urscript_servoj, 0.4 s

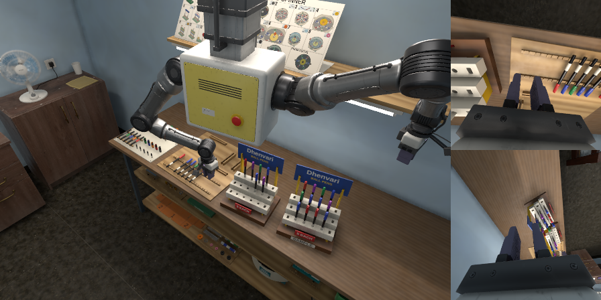R joints 38 137 -77 128 107 -48 -82, 130 -591 533, 0 0 -100, -94 33 0, 24. L joints -5 45 -75 119 6 -73 64, 92 179 133, 0 -1 -100, 24 97 -1, 21. Torso joints 655. Base. Camera -807 -414 1171, 68 37 -63, 48 -88 -1
servoj([0.6555, 2.3861, -1.3513, 2.2267, 1.8665, -0.8388, -1.4353]) # right
rq_move(189) # right
servoj([-0.0934, 0.7824, -1.3006, 2.0699, 0.1022, -1.2743, 1.1117]) # left
rq_move(198) # left
set_torso([0.655])
set_base([0.000, 0.000, 0.0000])

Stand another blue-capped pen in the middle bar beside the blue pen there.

servoj([0.0403, 0.8643, -1.2448, 1.9216, 0.5897, -1.2912, 0.8799]) # left
